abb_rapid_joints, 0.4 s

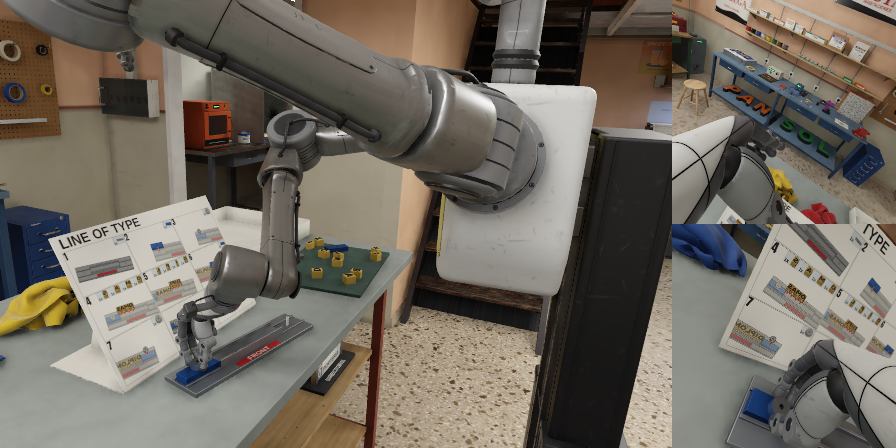R joints 87 7 -112 98 53 -83 148, 541 114 41, 0 1 -100, 91 -42 -1, 16, tips 16 34 133, 26 67 135, 6 67 135, -11 47 60. L joints 97 72 -51 117 -107 78 -49, 582 102 588, 43 -70 -57, -80 -59 11, 104, tips 9 10 133, 25 -112 135, 6 -113 135, -11 -113 131. Torso joints 837. Base. Camera 59 791 542, 30 -91 -27, -94 -33 4
T_ROB_R: MoveAbsJ [87.3,6.8,-111.5,98.3,53.0,-83.4,148.0], vmax, fine, tool0;
T_ROB_R: g_MoveTo 16.5;
T_ROB_R: Set_thumb [16.0,34.4,133.3];
T_ROB_R: Set_index [25.6,66.8,134.6];
T_ROB_R: Set_middle [5.8,67.4,134.5];
T_ROB_R: Set_ring [-10.6,46.8,60.3];
T_ROB_L: MoveAbsJ [97.3,71.6,-51.4,117.0,-107.2,78.2,-49.1], vmax, fine, tool0;
T_ROB_L: g_MoveTo 103.7;
T_ROB_L: Set_thumb [8.8,9.9,133.1];
T_ROB_L: Set_index [24.9,-112.5,134.8];
T_ROB_L: Set_middle [6.5,-112.5,135.3];
T_ROB_L: Set_ring [-11.4,-113.3,131.3];
Set_torso [837.3];
Set_base [0.0,0.0,0.0];

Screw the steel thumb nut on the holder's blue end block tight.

T_ROB_R: MoveAbsJ [87.3,6.9,-111.6,98.5,53.0,-83.4,147.9], vmax, fine, tool0;
T_ROB_R: g_MoveTo 22.8;
T_ROB_R: Set_thumb [15.5,30.2,133.0];
T_ROB_R: Set_index [25.6,71.1,134.9];
T_ROB_R: Set_middle [5.5,71.5,134.9];
T_ROB_R: Set_ring [-10.6,46.1,60.6];
